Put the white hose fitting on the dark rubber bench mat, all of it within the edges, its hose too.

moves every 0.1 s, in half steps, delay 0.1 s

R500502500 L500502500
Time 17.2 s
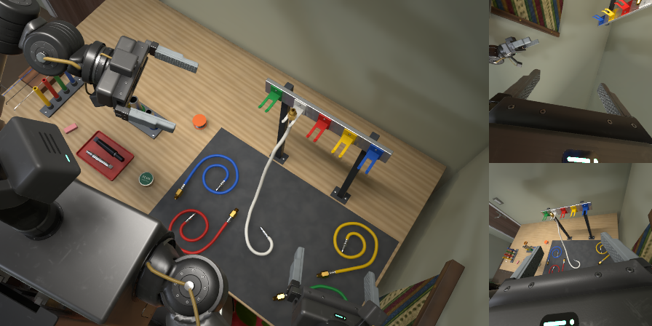C566 R535674282518552584594516470110e500684182 L474649346593529475526500597110e385649415

L508512507499498503500
L518530517500496509491
L537554535501492515500
L554576551502488521472
L568592564502484526500
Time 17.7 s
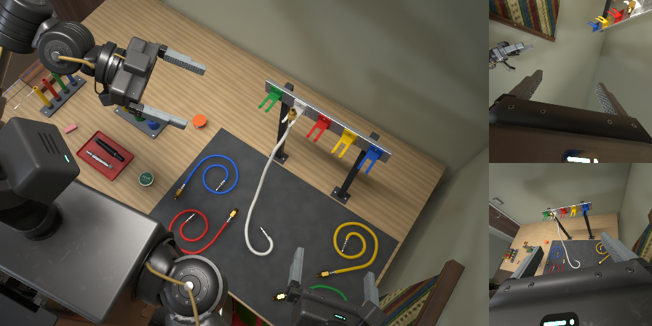C566 R535674282518552584594516470110e500684182 L479655350591535479522501597095e387651415

L572600568502482530476
L571602571502482530500
L570602567504482529477
L571604566504482529500
L573604565503480532487e553494472
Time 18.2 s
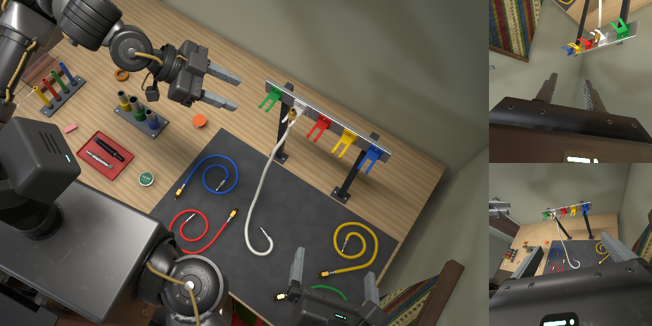C566 R535674282518552584594516470110e500684182 L496679366582557492508503600045e398658414

L572604559502482530500e556488466
L571598553503482528500
L563586537503486523500
L549566524503490514500
L532542513
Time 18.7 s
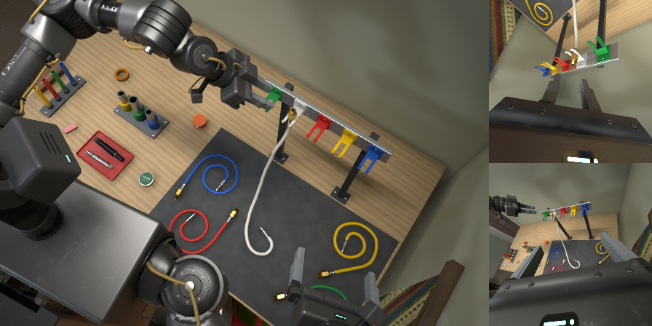C566 R535674282518552584594516470110e500684182 L513702378567574503495501600036e412660406

L514520506501498502500
hold
L497500499
hold
L504504498
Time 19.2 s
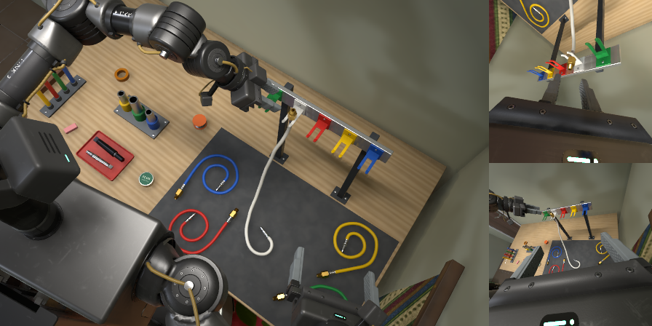C566 R535674282518552584594516470110e500684182 L515705380566575504493500600036e416662404

L514516501
L526530502
L538542503
L540546504
L537542501
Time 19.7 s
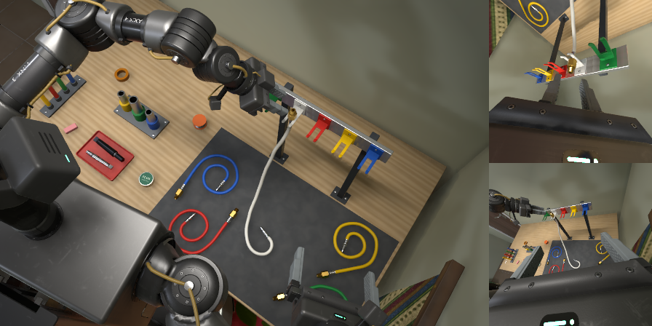C566 R535674282518552584594516470110e500684182 L521711380566575504493500600036e420665402

L528534501
L522526502
L515522503
L509512500
L504506500
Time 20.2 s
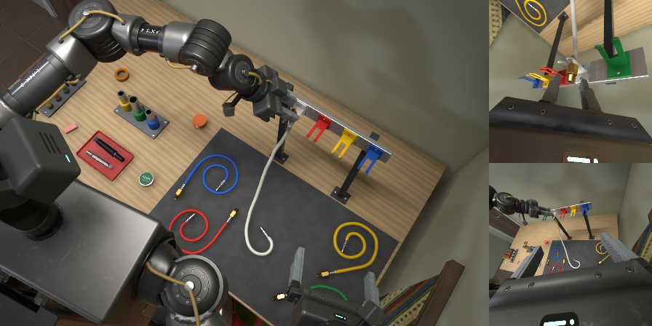C566 R535674282518552584594516470110e500684182 L527718380566575504493500600036e424670399

hold
L498502501500500500464
hold
hold
hold
hold
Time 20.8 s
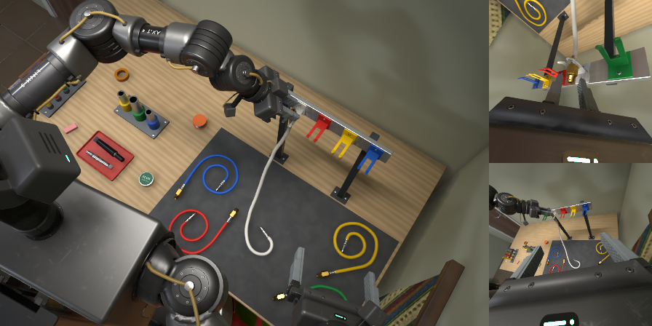C566 R535674282518552584594516470110e500684182 L527718380566575504493500600022e425670399

hold
L500500500
L500494500
L500486500
L499482498
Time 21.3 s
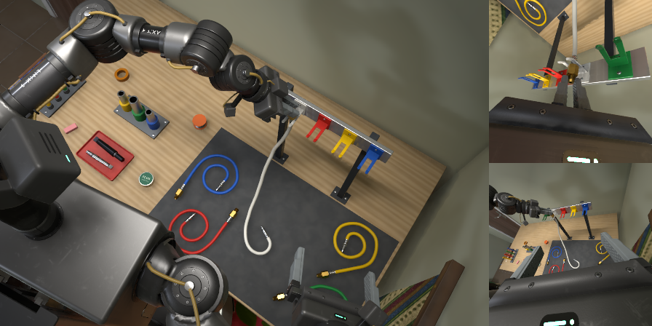C566 R535674282518552584594516470110e500684182 L527718380566575504493500600012e425670399

L498486496
L498492496
hold
hold
hold
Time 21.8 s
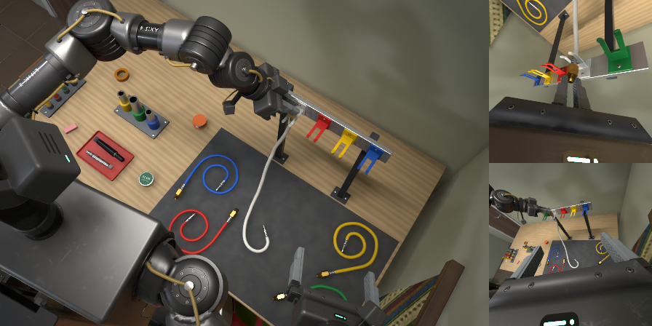C566 R535674282518552584594516470110e500684182 L527715380565575504493500600012e425668398

hold
hold
L487500484499500498507
L475500466499498498500
L465500451496496500500
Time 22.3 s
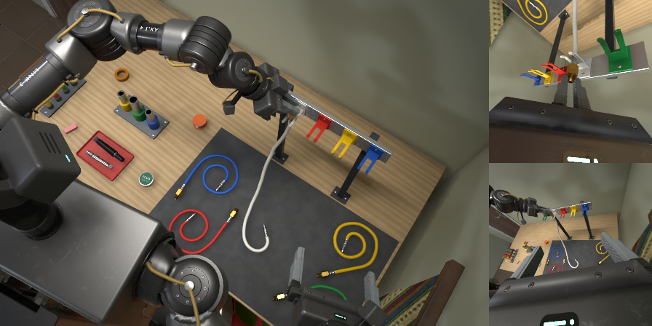C566 R535674282518552584594517470110e500684182 L527715379566575504493500600012e424668398

L462504445489492501500
L458512438475480500500
L457526432461468498500
L458544429452462498500
L460560433448460500500
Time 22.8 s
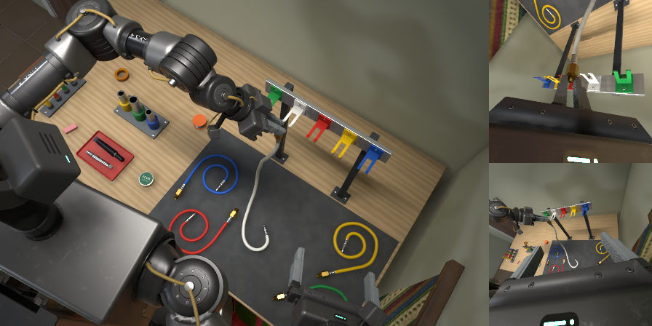C566 R535674282517552584594517470110e500684182 L517716365566575502481515597012e423671400

L464574436447460503500e503550505
L466582441446458506500e500552504
L468590444447460507500e496570502
L469596446447460507500e496594497
L473600449448460509500
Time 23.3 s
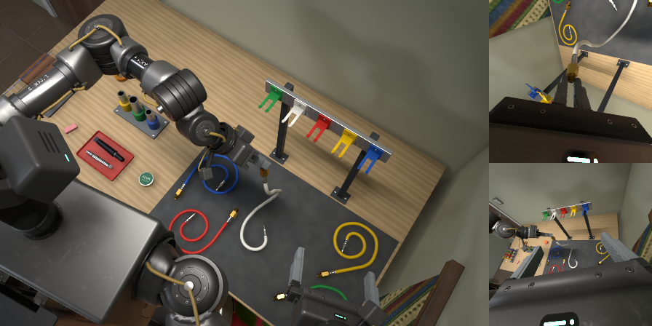C566 R535674282517552584594517470110e500684182 L509734350565575492450551570012e423687402

L475602452448460509500
L476602454449460511500
L474604455450458513500
L474606455451458515500
L476606454452458516500
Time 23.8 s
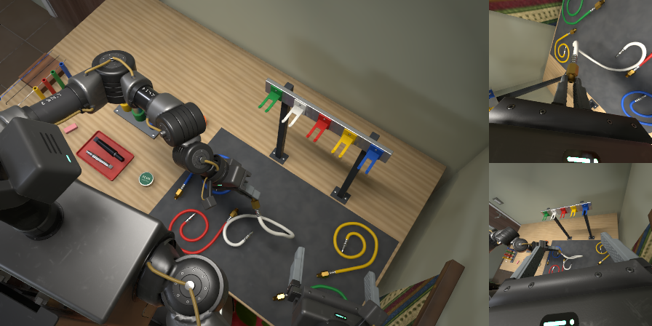C566 R535674282518552584594517470110e500684182 L503758338564575481429566523012e419714399

L477600456454456515500e460614458
L477596456456454514500e456612451
L476592458458452515500
L475592457460450514500
L478590458460450514500
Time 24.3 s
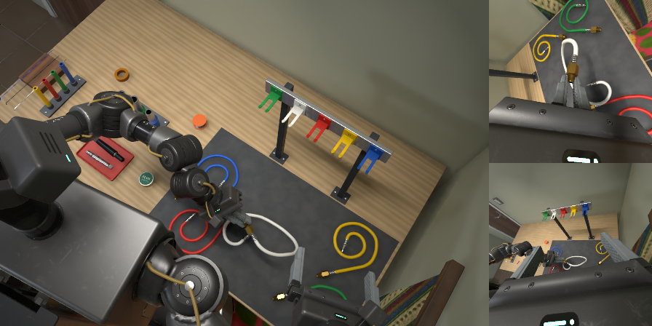C566 R535674282518552584594516470110e500684182 L497782328562575476422555469012e410741389

L479592459460450514500
L480592463460452514500
L480592463460450514500
L484592465457450513500
L486586469459452513500e454548438
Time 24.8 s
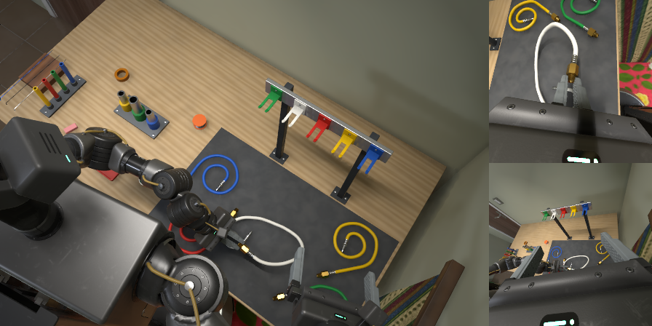C566 R535674282518552584594516470110e500684182 L492803318562575477439527425012e397761373

L490574476467460511500e465534451
L492560484475470509500
L496546493485482506500
L499536498
L500522500
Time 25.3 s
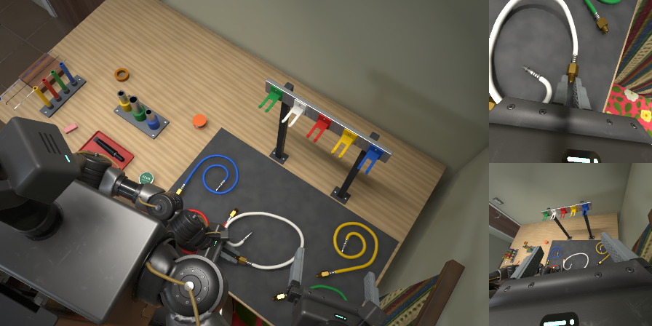C566 R535674282518552584594516470110e500684182 L489820312562575476464501407012e388770362

L500510500
hold
L500502500
L500502500500498500500
hold
hold
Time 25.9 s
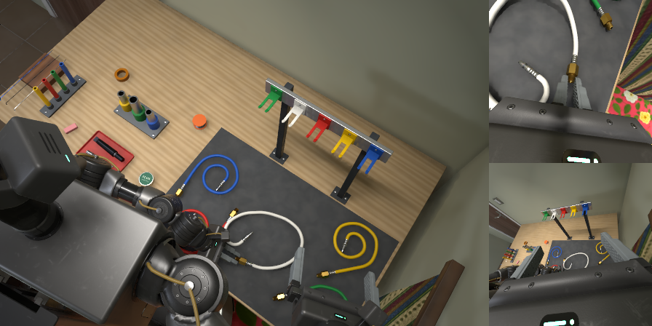C566 R535674282518552584594516470110e500684182 L489823312562575477465500406012e388770361

hold
hold
hold
L500504500
hold
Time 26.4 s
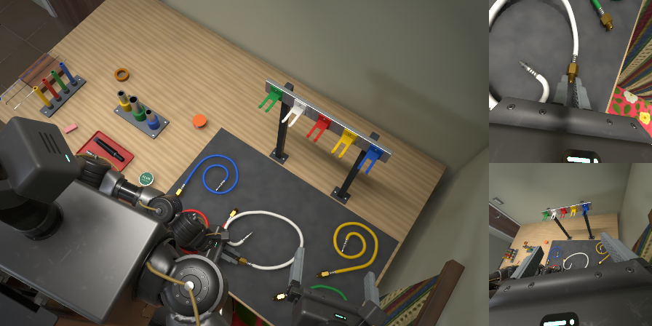C566 R535674282518552584594516470110e500684182 L489823312562575477465500406012e388770360

hold
hold
hold
L500504500
hold
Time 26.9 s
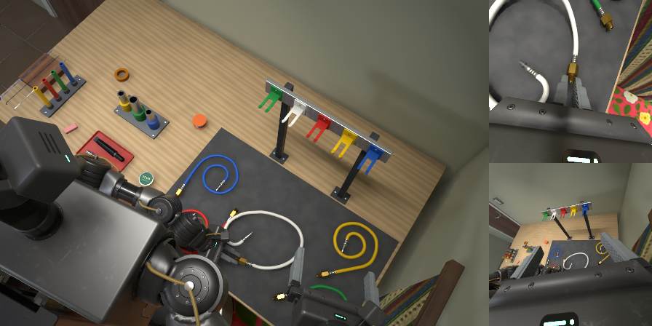C566 R535674282518552584594516470110e500684182 L489823312562575477465500406012e388770360

hold
hold
hold
hold
hold
hold
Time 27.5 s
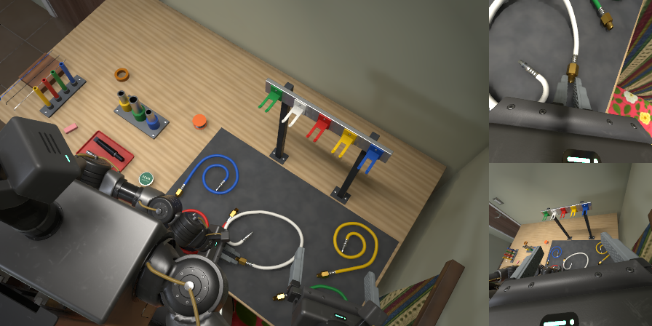C566 R535674282518552584594516470110e500684182 L489823312562575477465500406012e388770360

hold
hold
hold
hold
hold
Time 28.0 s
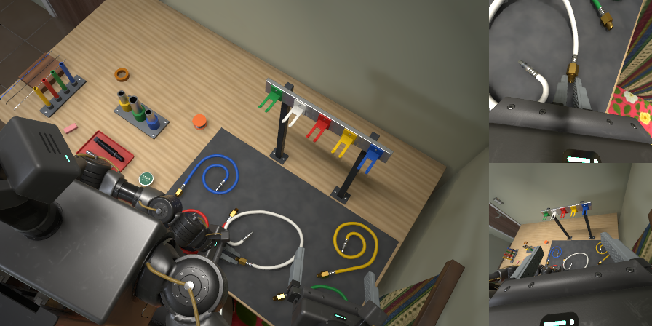C566 R535674282518552584594516470110e500684182 L489823312562575477465500406012e388770360

hold
hold
hold
hold
hold
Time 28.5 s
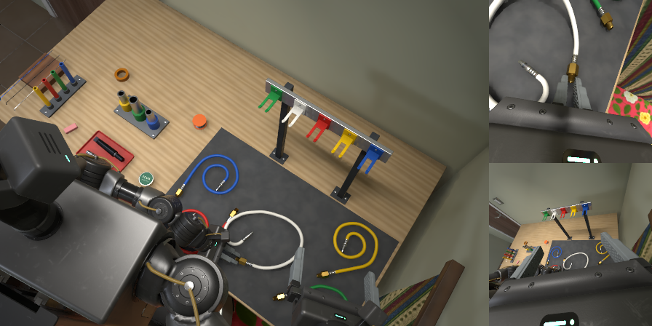C566 R535674282518552584594516470110e500684182 L489823312562575477465500406012e388770360

hold
hold
hold
hold
hold
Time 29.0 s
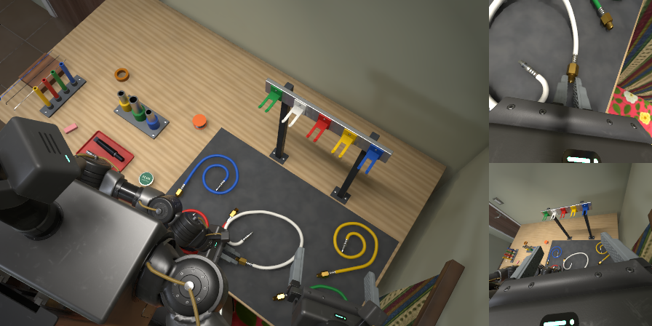C566 R535674282518552584594516470110e500684182 L489823312562575477465500406012e388770360

hold
hold
hold
hold
hold
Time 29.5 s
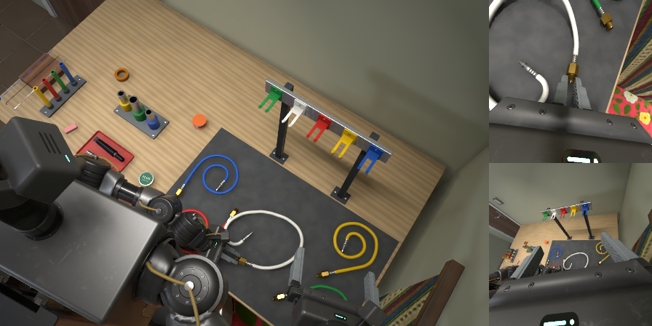C566 R535674282518552584594516470110e500684182 L489823312562575477465500406012e388770360

hold
hold
hold
hold
hold
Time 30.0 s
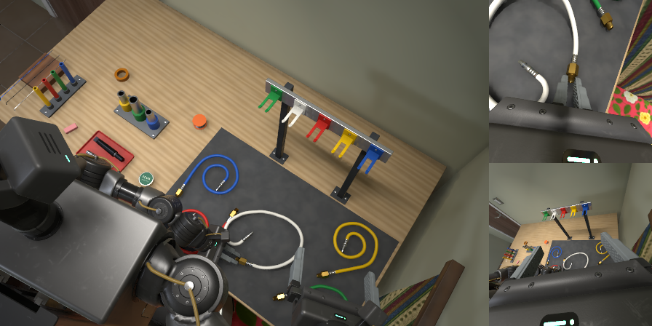C566 R535674282518552584594516470110e500684182 L489823312562575477465500406012e388770360

hold
hold
hold
hold
hold
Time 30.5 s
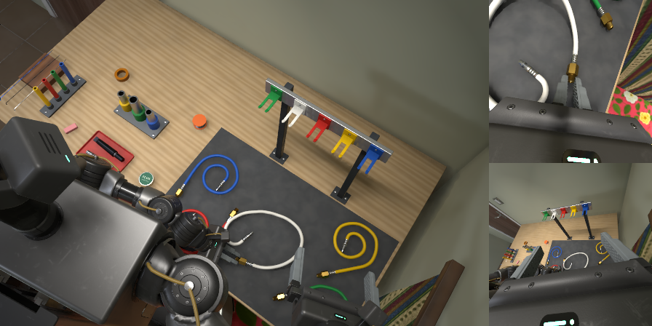C566 R535674282518552584594516470110e500684182 L489823312562575477465500406012e388770360

L500504500500500500524
hold
hold
hold
L499502498
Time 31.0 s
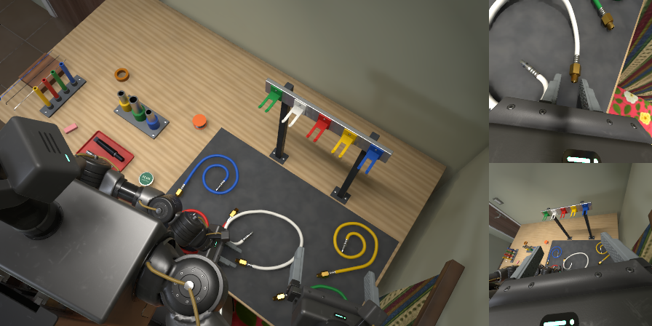C566 R535674283518552584594516470110e500684182 L489823312562575477465500406036e388770360

L492488502
L480468506500500500529
L468440512
L460420514499500498540e474496532
L461408516499500498540e481492533
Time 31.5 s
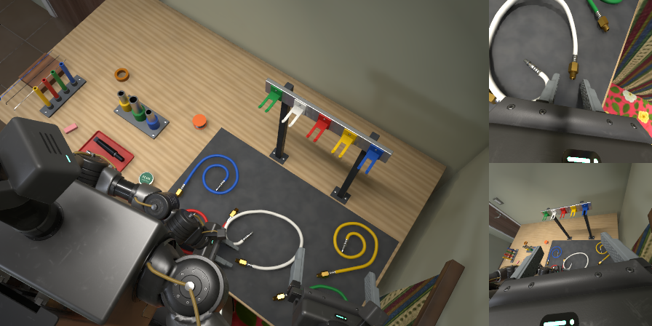C566 R535674282518552584594517470110e500684182 L486817313562575477465500406049e385770363

L465408514500500500540
L473424510500500500532
L481444508
L488470504
hold
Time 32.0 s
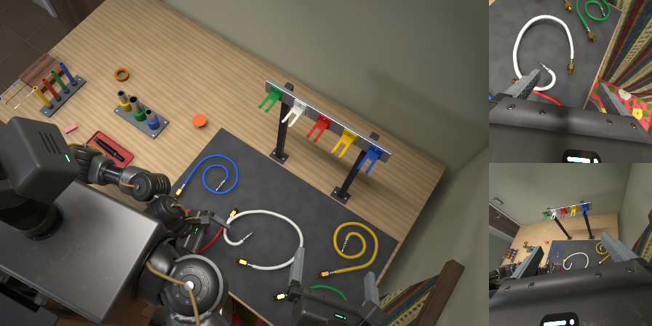C566 R535674282518552584594517470110e500684182 L478797316563574477465500406110e382769368

hold
hold
hold
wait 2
L501502497
hold
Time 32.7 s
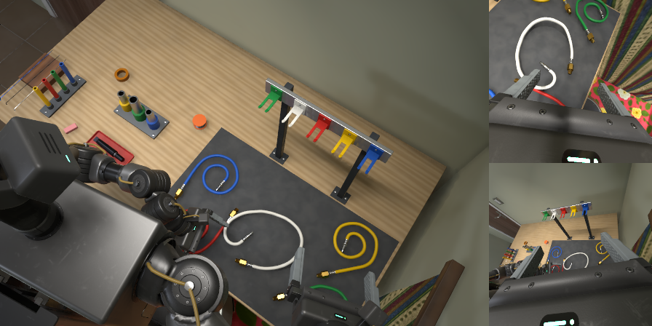C566 R535674282518552584594516470110e500684182 L478795317563574477465500406110e383768368

hold
hold
hold
hold
hold
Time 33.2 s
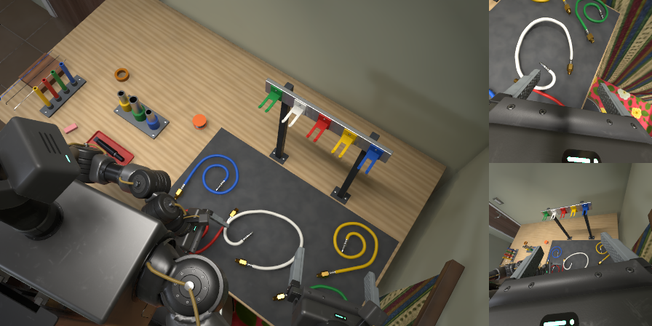C566 R535674282518552584594516470110e500684182 L478795316563574477465500406110e383768368

hold
hold
hold
hold
hold
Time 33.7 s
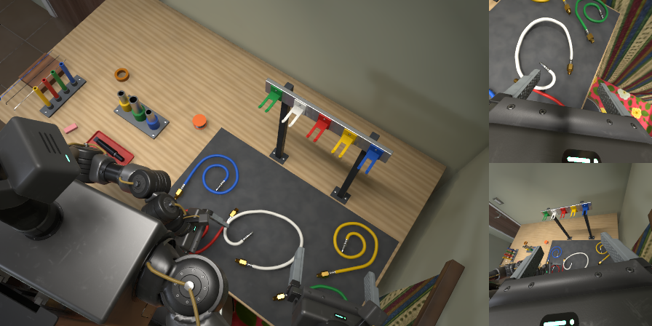C566 R535674282518552584594516470110e500684182 L478795316563574477465500406110e383768368

done
